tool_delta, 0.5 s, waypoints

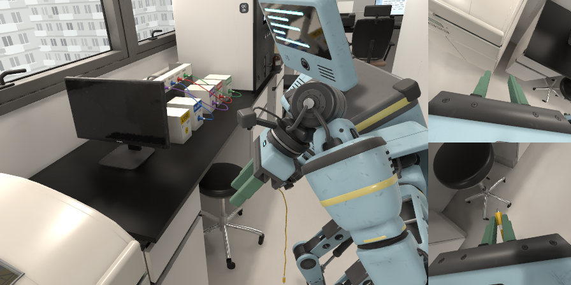R 262 900 1253, -26 79 55, 92 3 40, 13. L 25 338 461, -61 79 7, 11 -1 99, 38. Base. Camera 1504, -3 45 89, 100 6 0

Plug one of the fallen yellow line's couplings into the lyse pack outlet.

R500500500500500500488 L500500499 B504511498
